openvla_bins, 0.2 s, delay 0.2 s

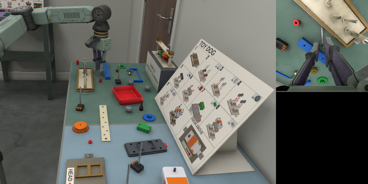R -179 -117 1169, -10 88 46, -78 -36 51, 12. Base. Camera 497, 10 -88 -46

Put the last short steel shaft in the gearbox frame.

128 128 128 128 128 128 26 128 128 128
